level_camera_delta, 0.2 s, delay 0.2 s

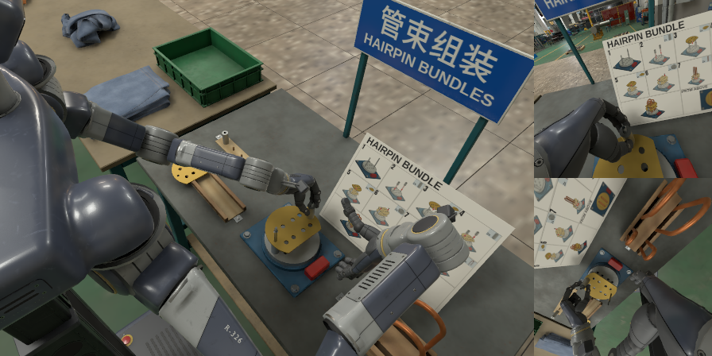R 159 639 409, -61 30 73, 14 95 -28, 96, tips 15 -36 106, 21 130 107, 4 131 108, -12 131 104, -30 124 85. L 125 800 589, 33 92 -20, -59 3 -81, 17, tips 15 -29 125, 24 -62 125, 7 -61 126, -10 -43 56, -22 -42 51. Base. Camera 942, 0 76 66, 100 -1 0

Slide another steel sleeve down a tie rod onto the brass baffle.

R500500500t500500500i500499500m500500500r500500500l500501499 L497490502500500500519t500511500i500488500m500486500r501502503l501502502 B500500500
